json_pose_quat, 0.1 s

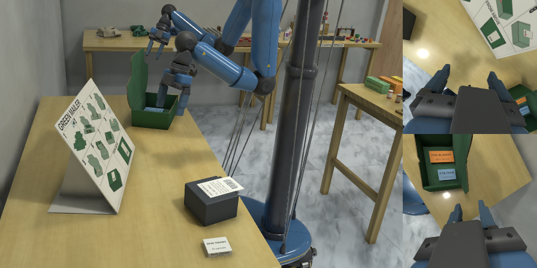R 542 -239 229, 24 47 -85, 96 0 28, 40. L 347 348 196, 17 21 -96, 79 -61 1, 90. Base. Camera 128 1591 671, 8 -91 -41, -99 -11 6
{"right": {"position": [0.542, -0.239, 0.229], "rotation": [0.074, -0.654, -0.704, -0.267], "gripper": 0.040}, "left": {"position": [0.347, 0.348, 0.196], "rotation": [0.057, -0.889, -0.436, -0.125], "gripper": 0.090}, "base": [0.000, 0.000, 0.000]}

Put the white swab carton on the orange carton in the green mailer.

{"left": {"position": [0.320, 0.412, 0.187], "rotation": [0.072, -0.854, -0.500, -0.122]}}
